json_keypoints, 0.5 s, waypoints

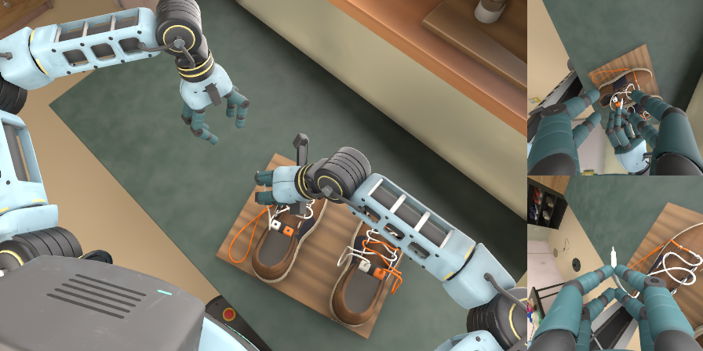R 378 47 251, -12 59 -80, 46 -68 -57, 0, tips 19 -9 131, 19 6 132, -19 5 132, -19 -6 132. L 430 165 345, -11 -22 -97, 89 -46 0, 40, tips 18 28 131, 19 -28 131, -19 -28 131, -19 28 131. Base. Camera 149 -127 1025, 31 23 -92, 48 -88 -6
{"right": {"points": [392.2, -24.1, 346.9, 373.6, 54.0, 257.1, 382.9, 40.5, 245.7], "thumb": [18.6, -8.8, 131.3], "index": [18.6, 6.4, 132.1], "middle": [-18.6, 4.6, 131.6], "ring": [-18.6, -6.1, 131.5]}, "left": {"points": [443.9, 191.6, 461.4, 456.9, 151.1, 345.2, 403.7, 179.0, 345.1], "thumb": [18.2, 28.1, 131.0], "index": [18.6, -28.2, 131.0], "middle": [-18.6, -28.2, 131.3], "ring": [-18.6, 28.4, 131.2]}, "base": [0.0, 0.0, 0.000]}

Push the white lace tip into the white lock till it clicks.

{"right": {"points": [396.6, -62.6, 306.6, 368.2, 33.8, 240.3, 362.3, 20.6, 226.6], "thumb": [18.6, 3.1, 126.3], "index": [18.6, -12.1, 122.7], "middle": [-18.6, -12.3, 122.7], "ring": [-18.6, 11.8, 122.6]}, "left": {"points": [444.0, 191.4, 461.4, 456.9, 150.9, 345.3, 403.7, 178.8, 345.1], "index": [18.6, -28.3, 130.7], "middle": [-18.6, -28.2, 131.2], "ring": [-18.6, 28.5, 130.8]}}
